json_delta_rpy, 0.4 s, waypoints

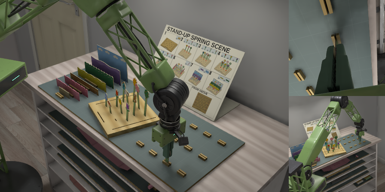R 961 -102 40, 0 0 -100, -46 -89 0, 2. Base. Camera 1149 -917 806, -27 80 -53, 95 32 1

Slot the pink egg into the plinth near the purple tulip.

{"arm": {"position": {"x": -22.6, "y": 13.2, "z": 33.0}, "rotation": {"roll": 0.2, "pitch": -0.2, "yaw": -0.2}, "grip": 0.00}, "base": {"forward": 0.0, "left": 0.1, "turn_left": 0.0}}
